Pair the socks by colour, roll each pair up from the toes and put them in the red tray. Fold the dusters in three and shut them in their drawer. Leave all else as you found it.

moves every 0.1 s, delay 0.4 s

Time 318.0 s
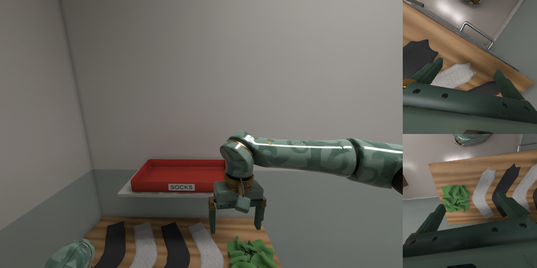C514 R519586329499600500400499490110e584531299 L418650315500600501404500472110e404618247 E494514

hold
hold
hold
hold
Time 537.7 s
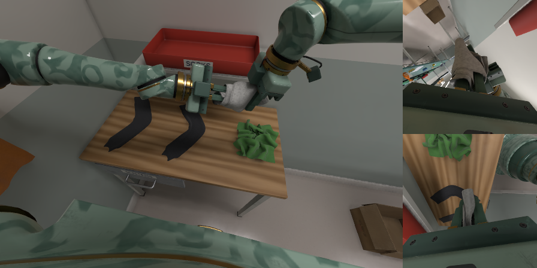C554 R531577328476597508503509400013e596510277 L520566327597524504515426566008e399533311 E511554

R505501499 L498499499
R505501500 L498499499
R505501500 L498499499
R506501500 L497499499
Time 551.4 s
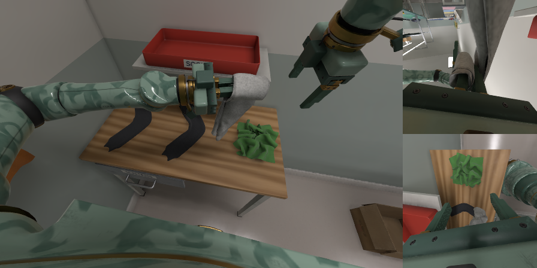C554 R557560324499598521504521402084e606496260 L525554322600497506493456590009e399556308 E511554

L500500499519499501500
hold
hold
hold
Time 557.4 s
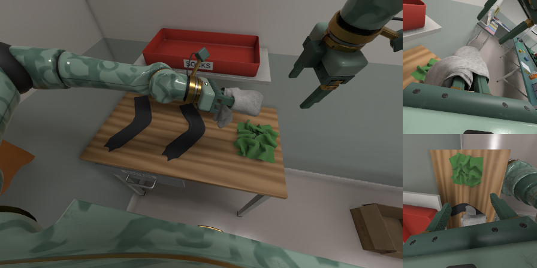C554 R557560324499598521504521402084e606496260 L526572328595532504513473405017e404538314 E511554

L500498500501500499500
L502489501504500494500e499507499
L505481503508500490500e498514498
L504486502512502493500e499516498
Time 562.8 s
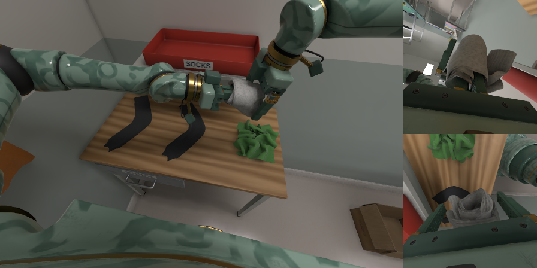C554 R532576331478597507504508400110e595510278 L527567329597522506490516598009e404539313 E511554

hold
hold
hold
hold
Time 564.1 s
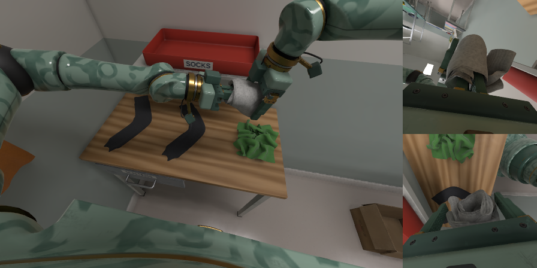C554 R532576331478597507504509400094e595510278 L527567329597522507490516598009e404539313 E511554

hold
R500499499500500500495
hold
R500500500500500500495
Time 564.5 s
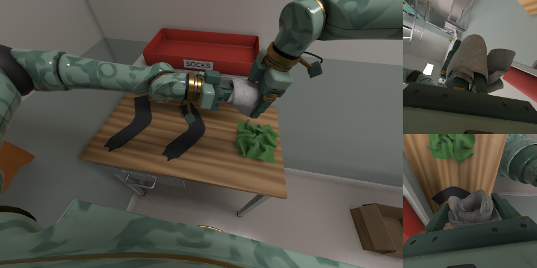C554 R532576331478597507504508400084e595510278 L527567329597522507490516598009e404539313 E511554

R500500500
R500500499500500500495
hold
R500499500500500500495
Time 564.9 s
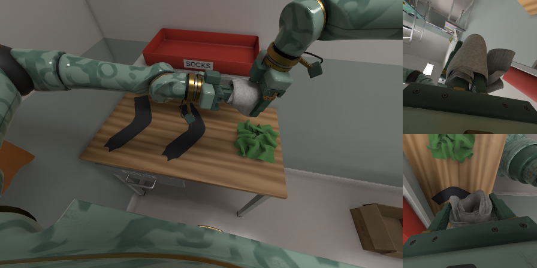C554 R532576331478597507504508400074e595510278 L527567329597522507490516598009e404539313 E511554

R500499500
R499499499500500500495
R500500499
R500500500500500500495
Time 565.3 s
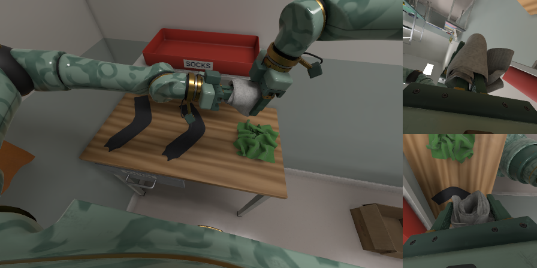C554 R532576331478597507504508400064e595510278 L527567329597522507490516598009e404539313 E511554

hold
R500499499500500500495
R500499499
R500499499500500500495
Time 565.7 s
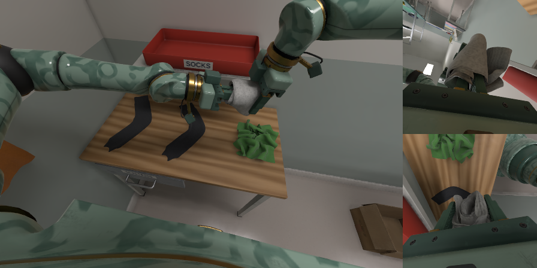C554 R532576331478597507504508400054e595510278 L527567329597522507490516598009e404539313 E511554

hold
R500500500500500500495
hold
R500500500500500500495
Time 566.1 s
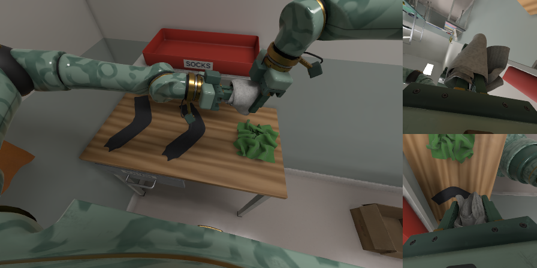C554 R532576331477597507504508400044e595510278 L527567329597522507490516598009e404539313 E511554

hold
R500499499500500500495
hold
R500499499501500500495
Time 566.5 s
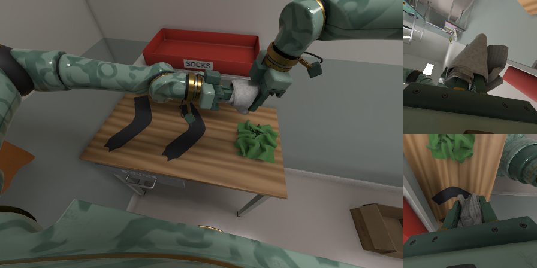C554 R532576331477597507504508400035e595510278 L527567329597522507490516598009e404539313 E511554

hold
R499500500500500500495
hold
R500499500500500500495
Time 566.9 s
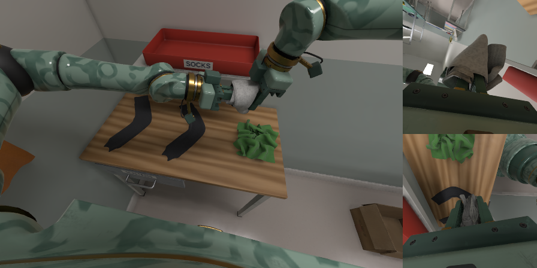C554 R532576331477597507504508400025e595510278 L527567329597522507490516598009e404539313 E511554

R500499499
R500499499500500500495
hold
R499500500500500500495
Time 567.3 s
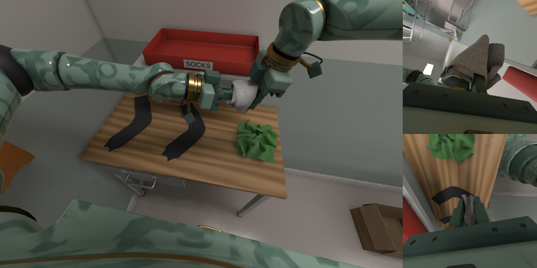C554 R532576331477597507505508400017e595510278 L527567329597522507490516598009e404539313 E511554

hold
hold
hold
R500499500500500500496 L499499499
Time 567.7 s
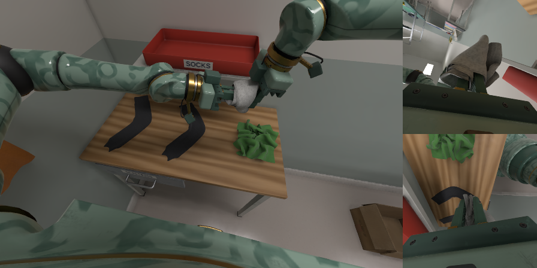C554 R532576331477597507505508400014e595510278 L527567329597522507490516598009e404539313 E511554

R500499500500500500505 L498499499
L497499499
L497499499
L496498499
R500500499500500500505 L496498498
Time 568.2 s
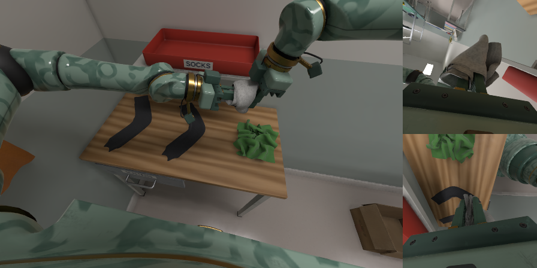C554 R532576331477597507505508400013e595510278 L527567329597522507490516598009e404539313 E511554

L496499498
L497499499
L498499499
hold
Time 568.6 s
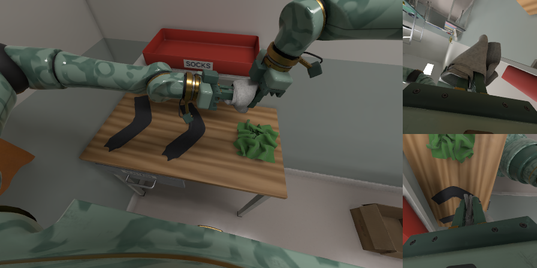C554 R532576331477597507505508400013e595510278 L525566329597522507490516598009e402537313 E511554

hold
R500499500
hold
R501500500
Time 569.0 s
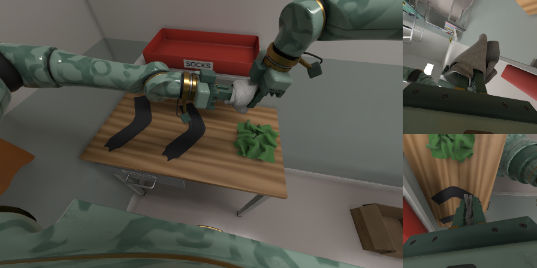C554 R532576331477597507505508400013e595510278 L524566328597522507490516598009e402536312 E511554

R502500500 L499499499
R504500500 L497499499
R504500500 L496499499
R505501499 L496499499
R505501499 L496499499
R506501500 L496498499
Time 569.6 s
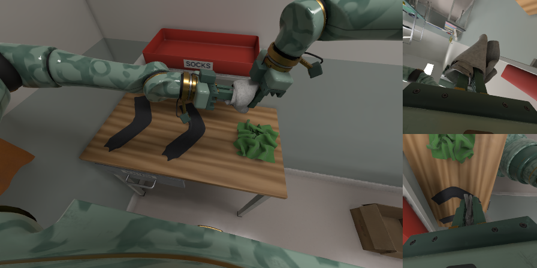C554 R533577331477597507505508400013e596510278 L524566328597522507490516598009e401536312 E511554

R506500500 L496498499
R505500500 L496499499
R505500500 L496499499
R505501500 L496499499
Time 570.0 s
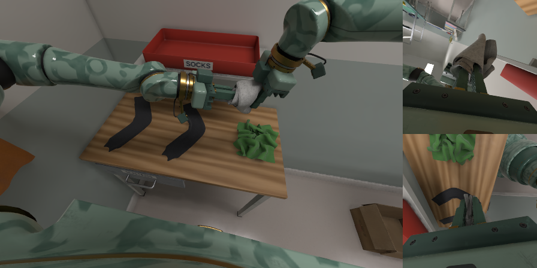C554 R535577331477597507505508400013e597510277 L522566328597522507490516598009e400534312 E511554

R506501500 L496499499
R506501500 L496499500
R506500500 L496498500
R505500500 L497498499
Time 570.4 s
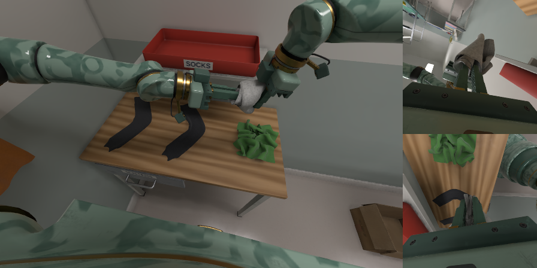C554 R537578331477597507505508400013e598511276 L520565328597522507490516598009e399532311 E511554

R504501500 L497499499
R503501499 L497499499
R502500499 L498499499
hold
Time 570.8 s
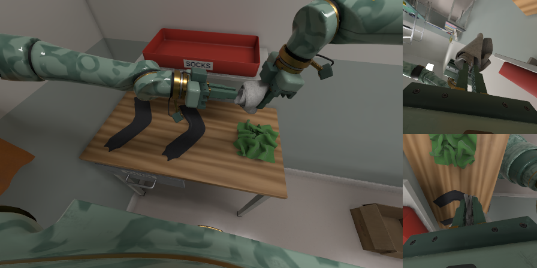C554 R540578331477597507505508400013e600511276 L519565328597522506490516598009e398530310 E511554

hold
hold
R501497500501499500500
R502495501501497499500
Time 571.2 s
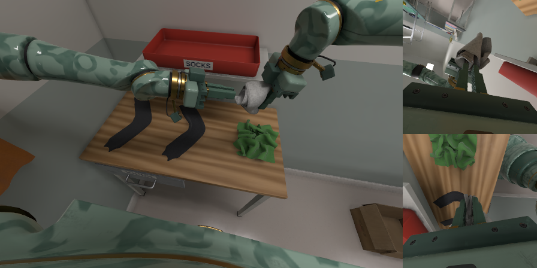C554 R541578331477597507505508400013e600511275 L518565328597522506490516598009e398529310 E511554

R503493501502495499500
R503492501503494498500
R504490501503493498500
R504488501503491498500
R504486502504490498500
R504486503505489497500
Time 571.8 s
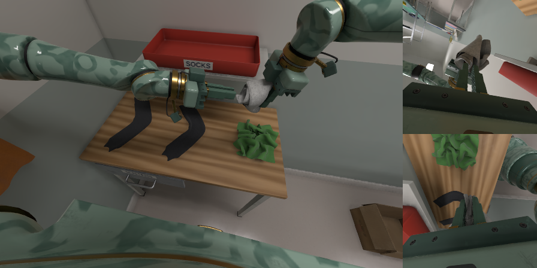C554 R542576332478597508510511401013e600510274 L518565328597522506490516598009e398529310 E511554

R504485504505488497500
R504484505506486497500
R504484505507485497500
R504484506507484496500
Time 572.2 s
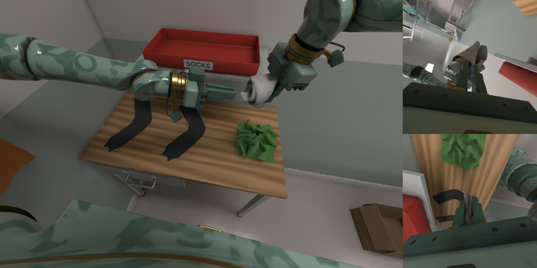C554 R544571333480597511523515404013e601507273 L518565328597522506490516598009e398529310 E511554

R502485507506483496500
R500487507505483495500
R499488508505483495500
R499488509505483495500
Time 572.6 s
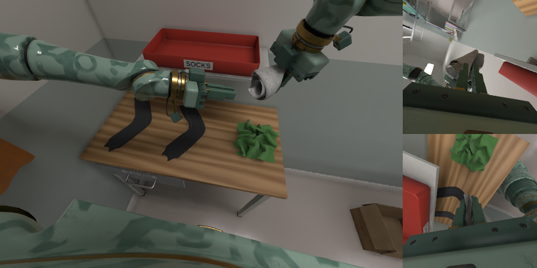C554 R545565335482597516543522412012e601504271 L518565328597522506490516598009e398529310 E511554

R498488510505483496500
R496488510505483495505
R495489511504483495500
R494489512504482495500
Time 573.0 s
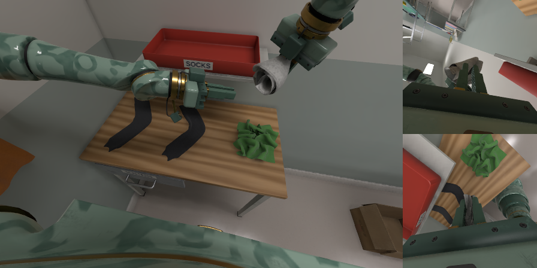C554 R546560338485597520564525428012e598501272 L518565328597522506490516598009e398529310 E511554

R494490512505482496500
R493490512505483495500
R493491512505483495500
R492491513505483495500
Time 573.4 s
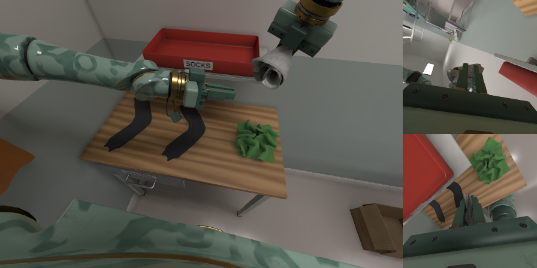C554 R544555343486597522582523448012e594500274 L518565328597522506490516598009e398529310 E511554

R491492514505483496500
R491493514505482495500
R491494513505482495500
R492495513504483495500
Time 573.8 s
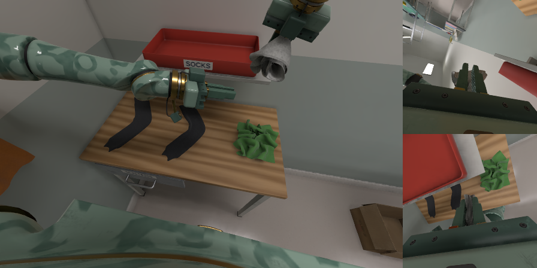C554 R541551348487596526594520472012e589499276 L518565328597522506490516598009e398529310 E511554

R492496513504483495500
R492497514505483495500
R492498514505483494500
R492499513505483493500
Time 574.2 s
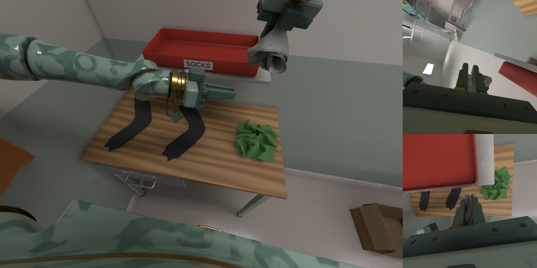C554 R538548354487595529599514498012e584499279 L518565328597522506490516598009e398529310 E511554

R492499513506484492505
R492500514506485492500
R491500514506485492500
R490500514506484492500
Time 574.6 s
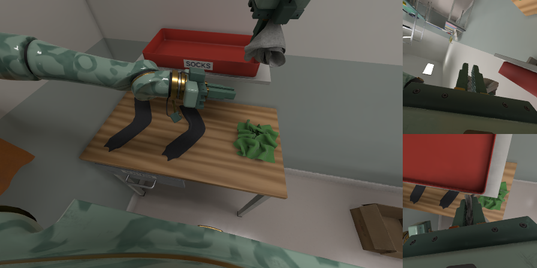C554 R535547360488594532597505523012e578500282 L518565328597522506490516598009e398529310 E511554

R490499515506484491500
R490500515506485491500
R489501515506485491500
R489501515506484492500
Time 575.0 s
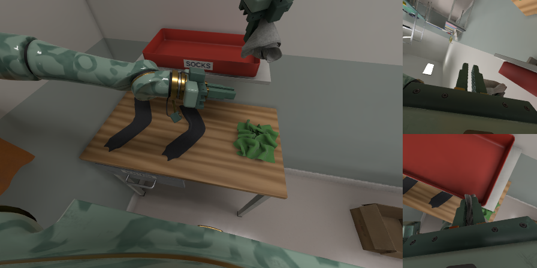C554 R531548367491592537589491544011e572502285 L518565328597522506490516598009e398529310 E511554

R490501515506484492500
R490501515506484492500
R490502515506485491500
R491502514506485492500
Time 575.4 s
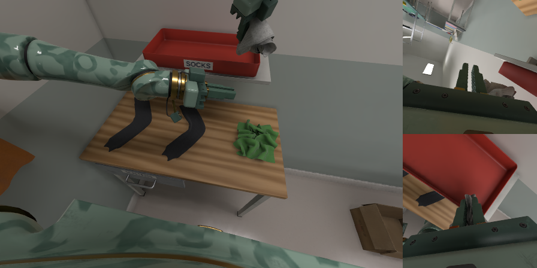C554 R527548373494590543575476562011e564504288 L518565328597522506490516598009e398529310 E511554

R492502513506486492500
R493503512505487493500
R494503511505489494505
R495505509504491495500
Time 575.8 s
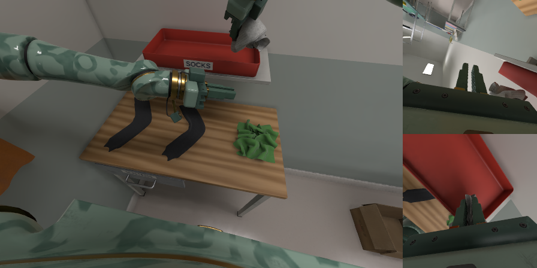C554 R523549380495587549556462574011e558508290 L518565328597522506490516598009e398529310 E511554

R497510508502494496500
R497515507501496497500
R497518506500497498500
R498518505500497499500
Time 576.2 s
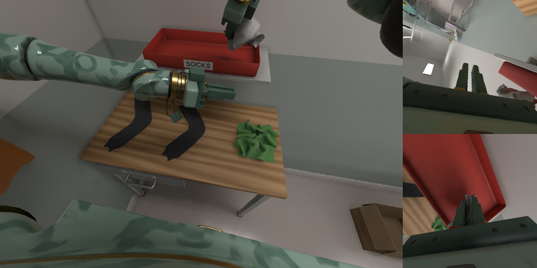C554 R520551385494584554538452579011e554511291 L518565328597522506490516598009e398529310 E511554

R499515503501498499500
R500511502501498499500
R500506501
hold
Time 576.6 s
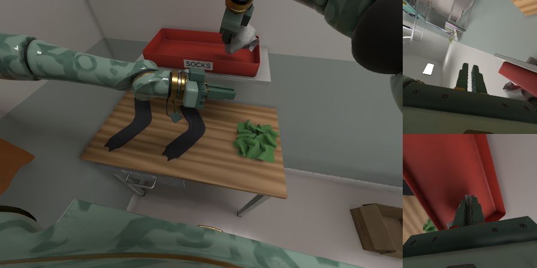C554 R519558388494584554531450581011e550517292 L518565328597522506490516598009e398529310 E511554

hold
hold
hold
hold
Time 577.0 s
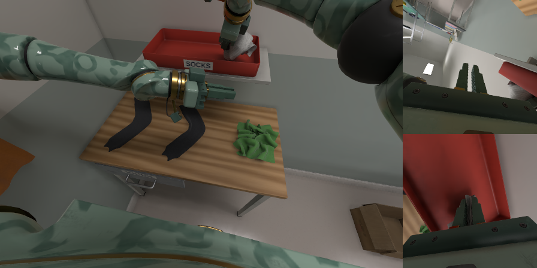C554 R519562389494584554529449581011e550519293 L518565328597522506490516598009e398529310 E511554

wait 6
R500500499
R500502499
R500503499501500499500
R499504499
R499504499501500500500
R500505499501500500500
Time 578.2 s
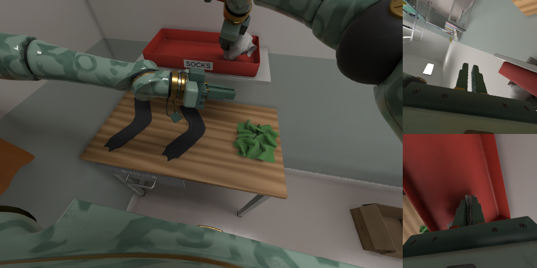C554 R519562389494584554529449581011e550519293 L518565328597522506490516598009e398529310 E511554

R500506499502500500500
R499506499
R499505499502500499500
R500504499
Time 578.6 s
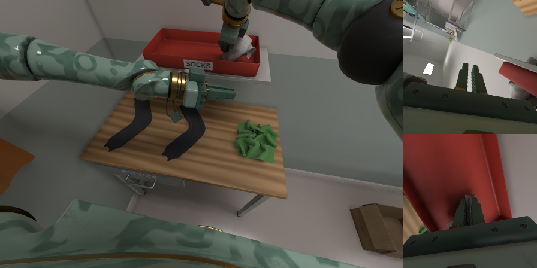C554 R519564389494583555529448580011e552519293 L518565328597522506490516598009e398529310 E511554

R500504499
R500505499501500500500
R499505500502500500500
R500504500
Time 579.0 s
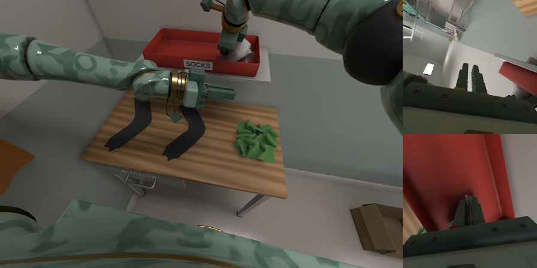C554 R518567389495582558529446579011e553519293 L518565328597522506490516598009e398529310 E511554

R499504499501500499500
hold
hold
hold
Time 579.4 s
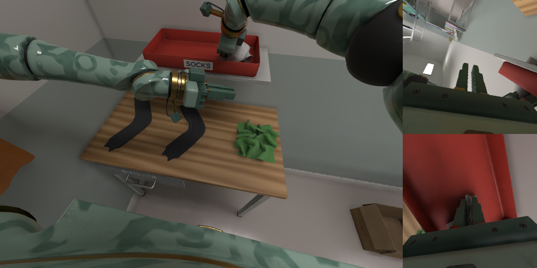C554 R518569389495581559529445578011e554520293 L518565328597522506490516598009e398529310 E511554

hold
hold
hold
hold
R500499500501500500511
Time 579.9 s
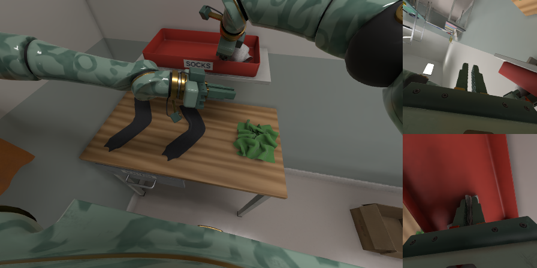C554 R518570389496580559529444578011e554520293 L518565328597522506490516598009e398529310 E511554

R501499501
R501498501500500500510
R500497502
R499496502
R495495501
R492493500
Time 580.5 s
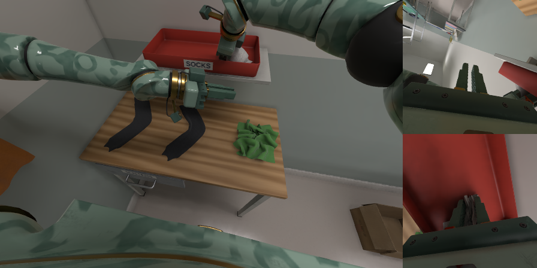C554 R519570390496580560529444577032e554520293 L518565328597522506490516598009e398529310 E511554

R489491499
R488488497500500500504
R491485492500500501500
R494482487499500502500
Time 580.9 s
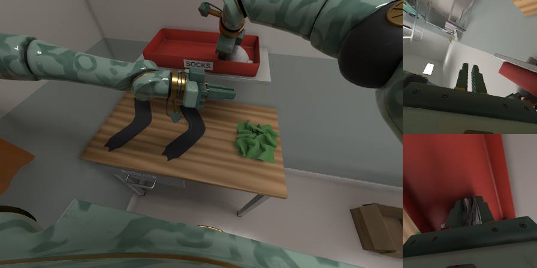C554 R517568390496580559529444578032e551521293 L518565328597522506490516598009e398529310 E511554

R496480483498500502500
R496480480497500503505
R495481480497500504500
R497482481497501505500
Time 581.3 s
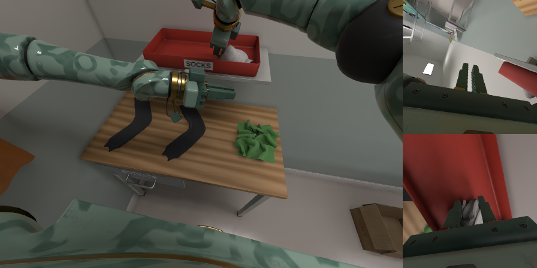C554 R513562388495580559530445578036e551516292 L518565328597522506490516598009e398529310 E511554

R499483481496504506500
R502484481495506508503
R505485480495506509500
R509485480495506509500
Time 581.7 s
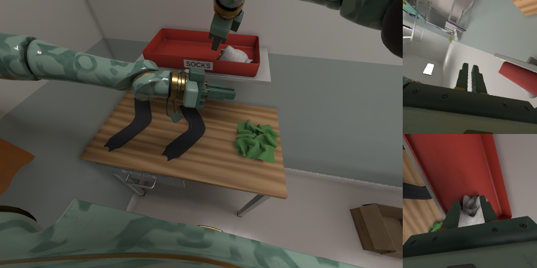C554 R511554380490582556533449580041e557508290 L518565328597522506490516598009e398529310 E511554

R512486480494506508500
R514486481494506508504e523488489
R516487480495506509500
R518487481495506509500
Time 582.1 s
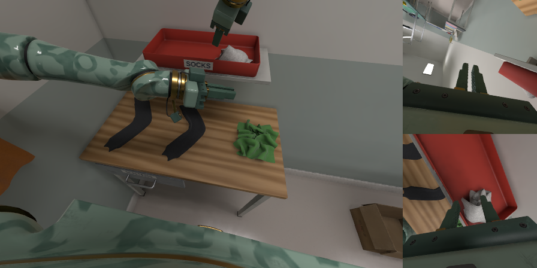C554 R512547371485584552545459579044e565503287 L518565328597522506490516598009e398529310 E511554

R519489482495505508500
R517492485496504506500
R513494489497503504500
R509495492497502503503
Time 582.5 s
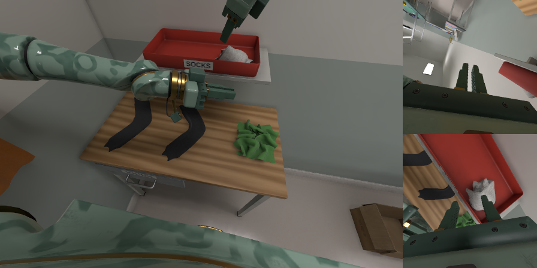C554 R518541363478585548557471577048e576498282 L518565328597522506490516598009e398529310 E511554

hold
R501499498499501501500
hold
R500500499500500500500
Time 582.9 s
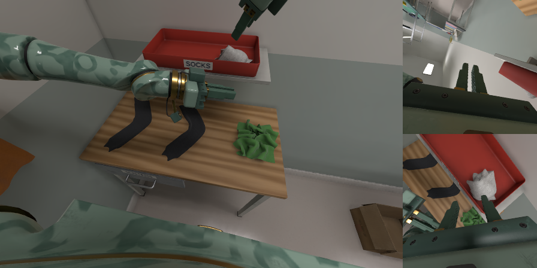C554 R524538358474586545562479575051e584498279 L518565328597522506490516598009e398529310 E511554

hold
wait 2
R500495500e500497500 L500495499e499499499
R500488499e500492499 L500488499e499493498
R500480498e499486499 L499480499e500483497
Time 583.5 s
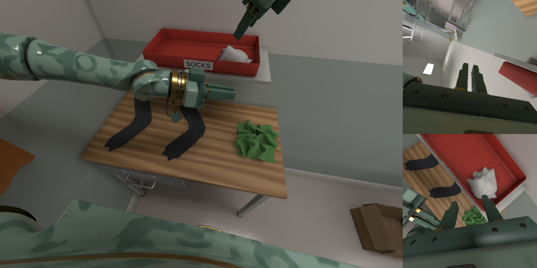C554 R524538358474586544563480575051e584498278 L518565328597522506490516598009e398529310 E511554

R500475498e498483499 L499476499e501476497
R500471499e497480498 L500472499e501473497
R500476500e497481499 L500476499e501475497
R499478500e498481499 L500477500e501476498
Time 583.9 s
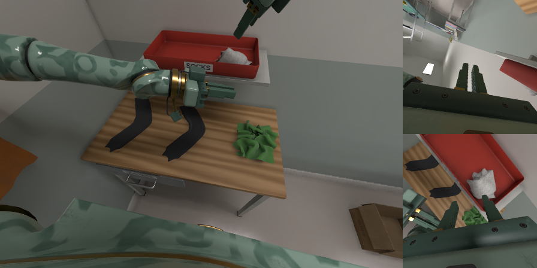C554 R525538359474586544563480575051e584498279 L518564329597522506490516598009e397530310 E511554

R499477500e498480499 L500477500e501476498
R500477499e498480499 L500477500e501476498
R500478499e499481499 L500478500e501478498
R500479500e499481499 L500478500e501479498
